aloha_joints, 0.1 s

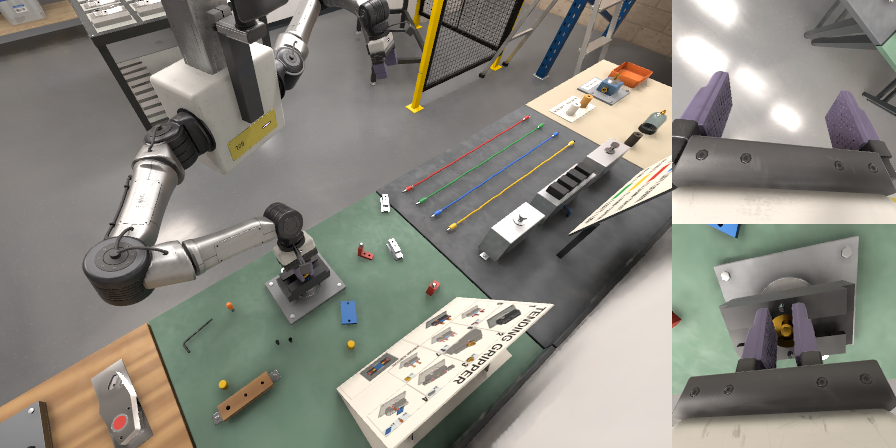R joints 99 55 -111 128 -116 78 98, 463 -253 108, 35 -12 -93, -35 -94 -1, 19. L joints 55 117 -38 135 -77 74 37, 299 468 295, 38 4 -92, 16 -99 3, 94. Torso joints 341. Base. Camera 756 -530 868, -33 49 -81, 83 56 0
[0.963, 2.041, -0.668, 2.359, -1.348, 1.287, 0.644, 1.00, 1.736, 0.958, -1.935, 2.231, -2.020, 1.362, 1.707, 0.20, 0.341, 0.000, 0.000, 0.000]

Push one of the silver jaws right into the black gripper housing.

[0.963, 2.040, -0.664, 2.357, -1.346, 1.290, 0.643, 1.00, 1.757, 0.945, -1.934, 2.228, -1.997, 1.368, 1.713, 0.30, 0.340, 0.000, 0.000, 0.000]
